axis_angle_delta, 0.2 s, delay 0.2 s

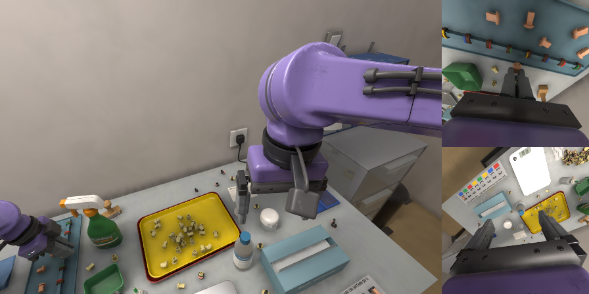R 341 -107 376, 0 0 -100, 0 100 0, 94. L 471 422 59, 12 -27 -96, 91 40 0, 9. Base. Camera 137 -6 668, 80 -6 -60, -7 -100 0

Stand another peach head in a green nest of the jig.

left position: 0.0 -0.1 10.2; rotation: -0.02 0.98 -0.21 0.2; gripper: 0.7
base: 0.0 0.0 0.0
